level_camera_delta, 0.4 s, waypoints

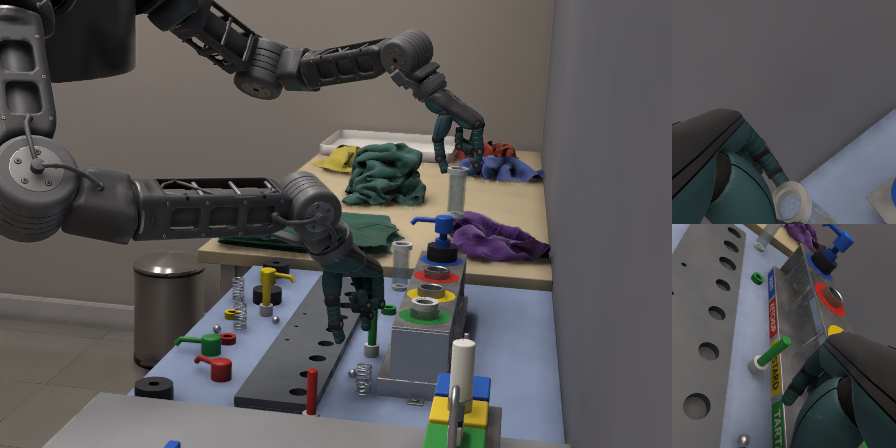R 43 481 1388, 11 99 -7, 58 0 81, 32, tips 15 15 124, 15 80 125, 7 44 74, -10 40 66. L 231 312 1788, 2 100 0, -96 2 26, 19, tips 15 -22 124, 15 -70 125, 6 -44 65, -10 -42 57. Base. Camera 559, 1 23 97, 100 -4 0

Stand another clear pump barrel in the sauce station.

R499518501500496499500t500499500i501501500m500500500r500500499 L477444415500508501486t501487497i502514497m500499498r500500499 B500500500
